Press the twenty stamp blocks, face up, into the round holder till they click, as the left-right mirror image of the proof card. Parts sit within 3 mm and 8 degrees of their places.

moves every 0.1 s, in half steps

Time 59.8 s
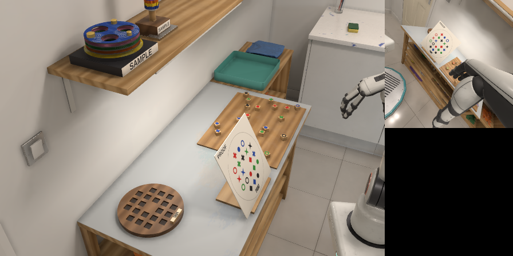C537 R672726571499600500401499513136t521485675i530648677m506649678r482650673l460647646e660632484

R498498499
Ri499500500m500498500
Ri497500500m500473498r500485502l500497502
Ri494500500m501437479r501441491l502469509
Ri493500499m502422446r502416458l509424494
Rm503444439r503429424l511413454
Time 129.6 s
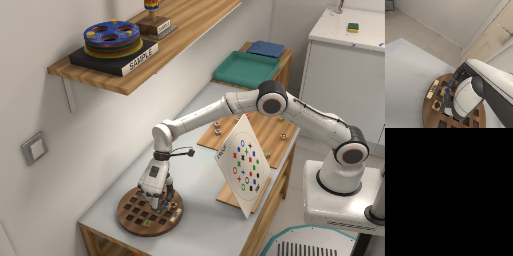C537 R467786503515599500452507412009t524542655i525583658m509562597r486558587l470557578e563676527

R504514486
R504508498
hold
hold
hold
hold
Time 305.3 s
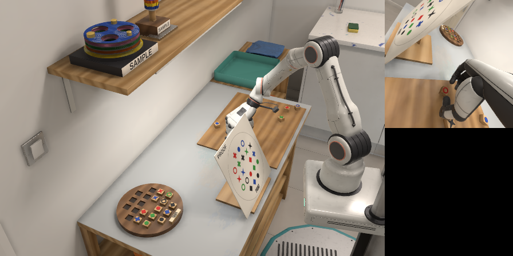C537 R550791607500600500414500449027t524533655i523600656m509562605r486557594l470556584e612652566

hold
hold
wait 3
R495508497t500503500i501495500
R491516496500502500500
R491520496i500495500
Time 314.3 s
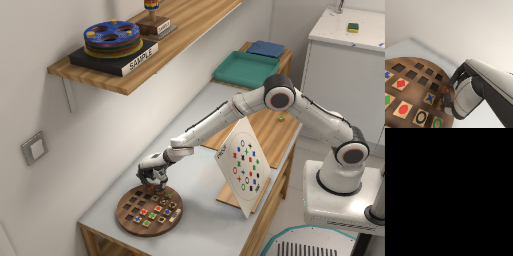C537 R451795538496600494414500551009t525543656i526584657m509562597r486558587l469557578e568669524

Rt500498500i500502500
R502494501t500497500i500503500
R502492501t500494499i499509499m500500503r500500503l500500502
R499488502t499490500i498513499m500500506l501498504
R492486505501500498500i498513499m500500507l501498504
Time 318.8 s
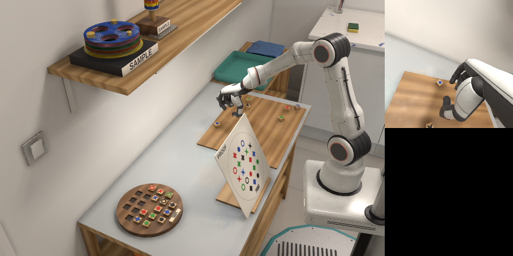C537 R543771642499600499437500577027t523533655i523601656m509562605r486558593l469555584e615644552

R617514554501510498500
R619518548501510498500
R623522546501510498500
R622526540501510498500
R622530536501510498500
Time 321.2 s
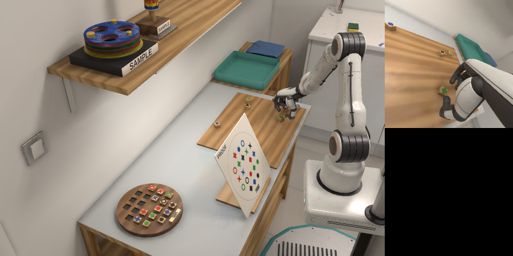C537 R612791664500600500452500588027t523533655i523601656m509562605r486558593l469555584e636649569

R498498496
hold
hold
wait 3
R499508502500498500500t500503500i500495500
R497518505
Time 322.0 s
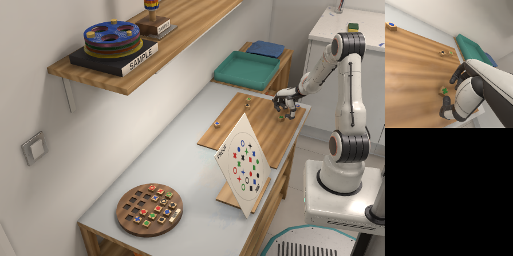C537 R612792664500600500452500588026t523534655i523600656m509562605r486558593l469555584e636650569

R497520505500498500500i500495500
R496518502t501504500i501495500
R497512501502498501500t501504500i501495500
R498506499t501504500i501495500
R501502498t500503500i500495500
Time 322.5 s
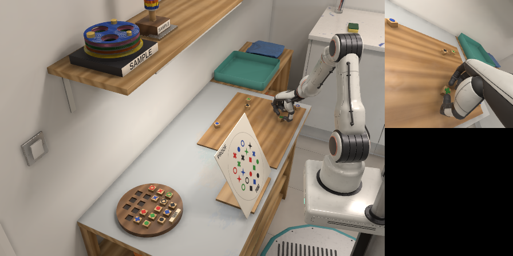C537 R611796665499600500450500587017t524539655i525592656m509561605r486558593l469555584e636652573

Rt500503500i500495500
Rt500503500i500495500
Rt500503500i501495500
Rt500504500i501495500
Rt500504500i501495500
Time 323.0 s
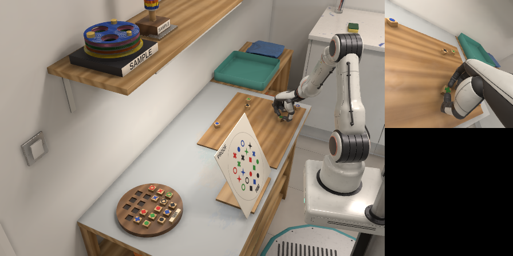C537 R612796665499600500451500587009t524543655i525585657m509561605r486558593l469555584e636652573

Rt500501499i500499499
Ri500498498m500500497r500500497l501501497
Rm500500495r500500496l501501496
R499498497t500504499i500497499r500500496
R499492497m500500496r500501496l500501497
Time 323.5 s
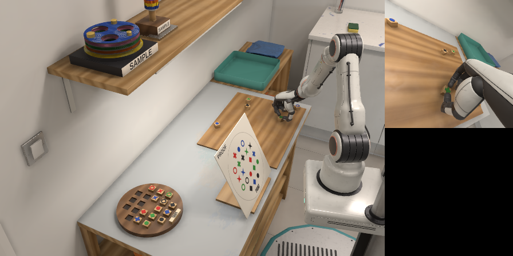C537 R611796665499600500451500587009t524543655i525584656m509562601r486558589l470556581e636652573

R499484497m500501497
R500474500
R500468500
R501468498
R499476497
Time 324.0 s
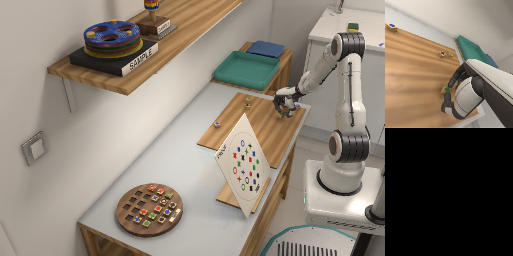C537 R612790665499600500451499587009t524544655i525585657m509563598r486559587l470557579e636649569

R499486497
hold
R499500497498500499500
hold
hold
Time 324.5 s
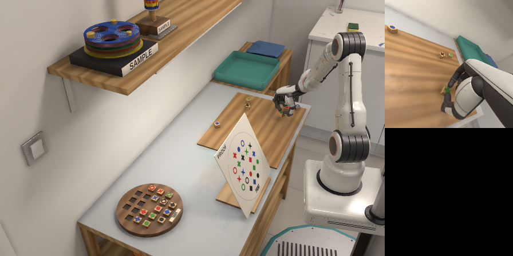C537 R611788665500600499451500587009t524544655i525585657m509563598r486558587l470557579e636649568

R491484492
R481468485500498500500
R464452474500496500500
R449442465500494500500
R431434453497494501500
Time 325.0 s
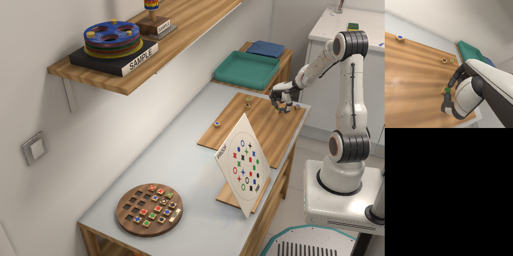C537 R604779660500600500448500586009t524544655i525585657m509563598r486558587l470557579e634644559

R417430444497492501500
R409436439497492501500
R401442436496492502500
R398452434496490502500
R399458432496490502500
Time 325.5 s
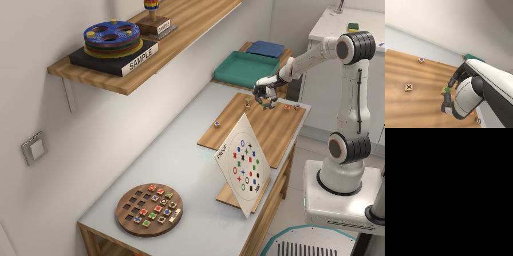C537 R579763644499600498442501582009t524544655i525585657m509563598r486558587l470557579e630638541

R398464429494490501500
R395470427494490501500
R396476428496490502500
R396480426496490502500
R395486423496490502500
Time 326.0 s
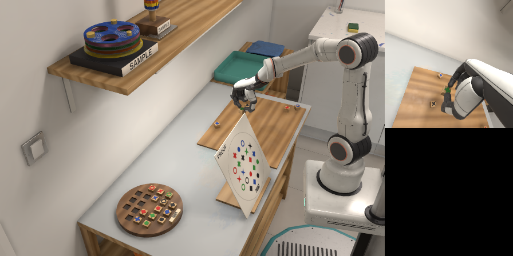C537 R551755624500600496435503576009t524544655i525585657m509563598r486558587l470557579e628636534

R396492421495490504500
R397498419495490504500
R397502417496490502500
R398506418496490502500
R399508416495488504500
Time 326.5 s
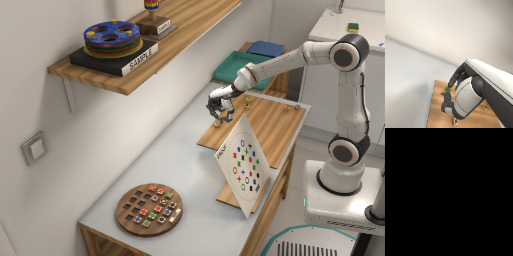C537 R522755603500600493428505570009t524544655i525585657m509563598r486559587l470557579e621637533

R402514415495490504500
R405518415496490502500
R403520414496490502500
R407522416496490502500
R407526411496490502500
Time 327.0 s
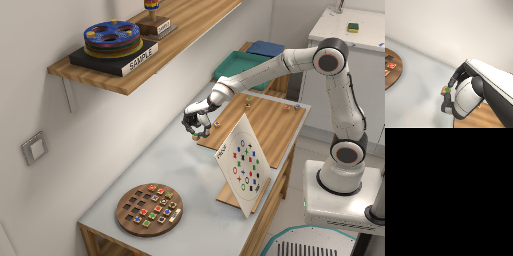C537 R496760579501600490422507562009t524544655i525585657m509563598r486559587l470557579e607641534

R409530413495490504500
R412534415495490504500
R413536413496492502500
R413538413498492503500
R415540414498490503500
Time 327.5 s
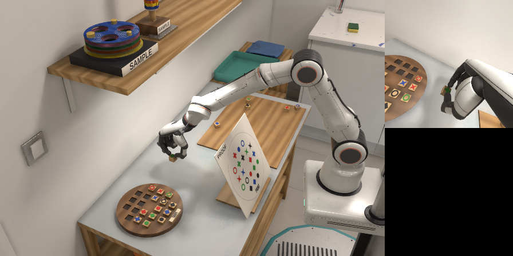C537 R471769555502599488417508555009t524544655i525585657m509563598r486559587l470557579e588650531

R419544415496490502500
R423546420496492502500
R431544427495494504500
R442542439498494503500
R456538455498496503500
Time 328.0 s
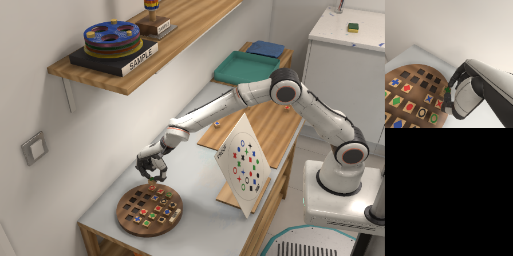C537 R451782534503599486413509549009t524544655i525585657m509563598r486559587l470557579e571665525

R468534468498498503500
R483526482498498503500
R493518493
hold
R502500501
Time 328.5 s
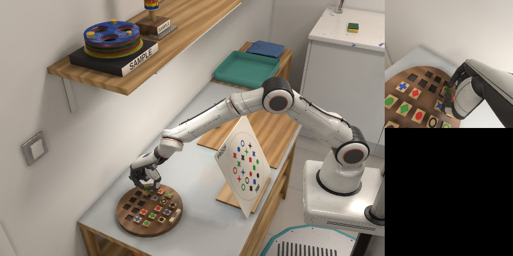C537 R446788529502599485412509547009t524544655i525585657m509563598r486559587l470557579e567670523

hold
hold
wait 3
R502498504t502503499m500500499r499500499l501500499
R504496505
hold
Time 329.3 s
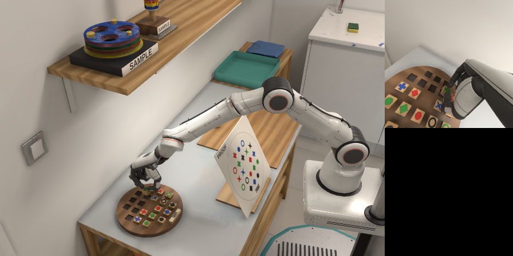C537 R446788529502599485412509547009t525543655i525584657m509563597r486558586l470557578e567670524

hold
hold
hold
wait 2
R502508501496496502500
R502518501492494505500
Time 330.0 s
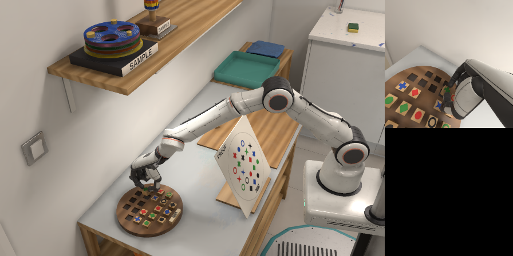C537 R446789529501599483411509545009t526543655i525584657m509563597r486558586l470557578e567670524

R502522504492494505500
R502518501492496505500t499503499
R502514501
R503510502
R502508504
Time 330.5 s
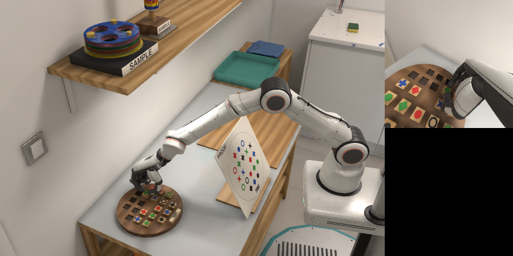C537 R446794529499598479410509543009t525543655i525584657m509563597r486558586l470557578e566672526

R500508504502500501500
R500504500508500503500
R503500495516502505500
R504498493517502506500
R503498495511500505500
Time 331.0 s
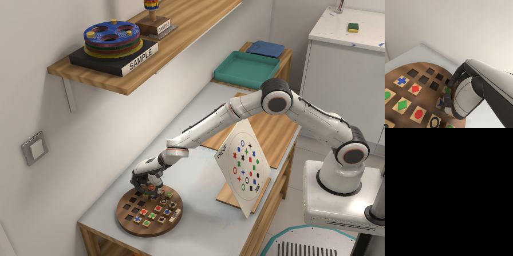C537 R446795529496599489410501544009t525543655i525584657m509562597r486558586l470557578e566671523

R501498498
hold
hold
hold
hold
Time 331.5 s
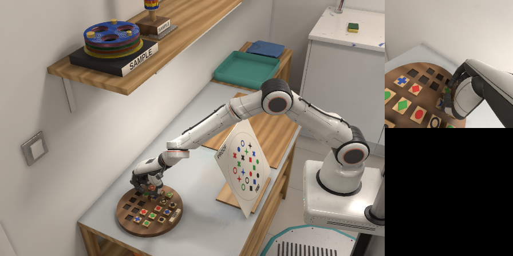C537 R446795529496599490410500544009t524543655i525584657m509562597r486558586l470557578e566671523

hold
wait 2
R503498499t500503499i500498499
R503496499t500501500i500499500
Rt500499500i500501500l500500501
Rt500498500i500502500l500500501
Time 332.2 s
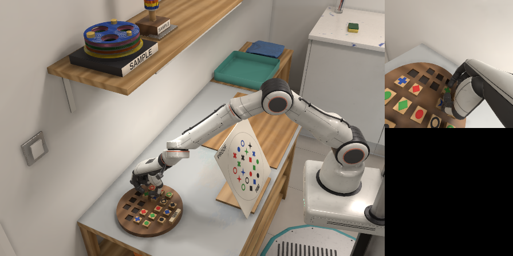C537 R446795529496599490410500544009t524543656i525584657m509562597r486558586l470557578e566671523

R502496501t500497500i500503500l501500500
R502492501t500494500i499508500m500500503r500500503l501499502
R498486503501500498500t499490501i498512499m500499506r500498504l501499503
R492484505504502498500t499491500i498512500m499499506r500498504l501498504
R483488508508502498500t499496500i499508500m499500505r500500503l500500502
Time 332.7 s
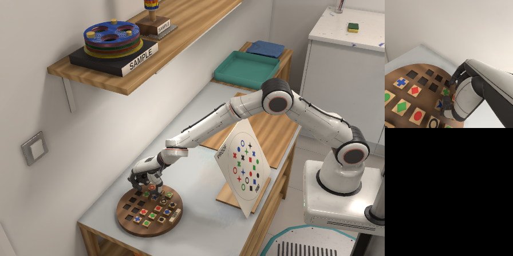C537 R445793529496600491410501545025t523533656i524597656m509562602r486557590l470556582e566671522

R474494511512504496500t500500499r500500503l500500503
R474500511510504495500
R477504509509504497500m500500501r500500502
R488512507
R499520502
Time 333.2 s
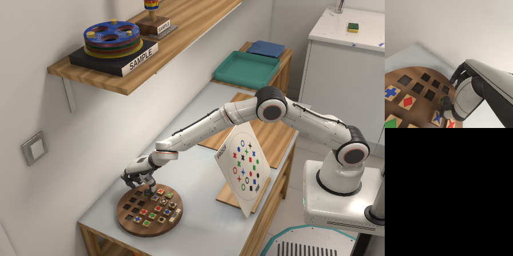C537 R439794532500600499412500547027t523533655i523600657m508562605r486557593l469555584e561678521

R506524502
R509536501
R511544502t500499502
R511550502
R509550504503500499500t500497505
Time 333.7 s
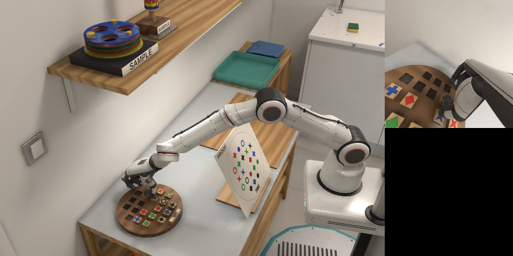C537 R440796531500600499412501547025t523535650i523600657m508562605r486557593l469555585e561679521

R508548505t501497506
Rt501495509
hold
R507542507t502494510
R502514508t502493510
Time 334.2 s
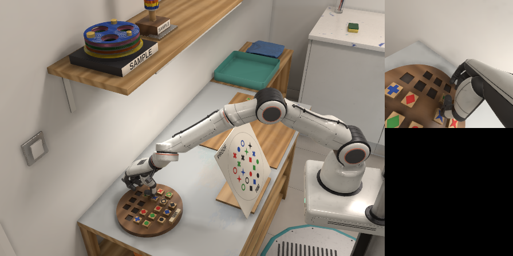C537 R440796531501600498411502546024t523536650i523600657m508562605r486557593l469555585e561680521

R500484512t502492510
R512472529504504505500t501491508
R531468551502508504500
R546466577501510503500t499501498
R557470596501514503500t499504494
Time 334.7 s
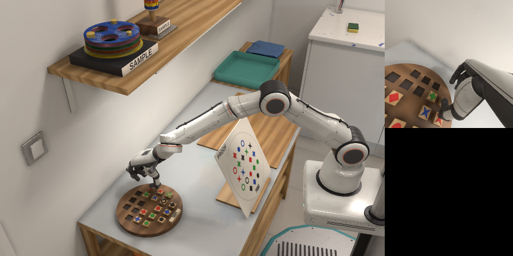C537 R445789542500600500414500551032t525528661i523600657m508562605r486557593l469556585e566672524

R567478607500516500500t499505494
R568482608500516500500
R570484609501516498500
R572486610501516498500
R573488609501516498500
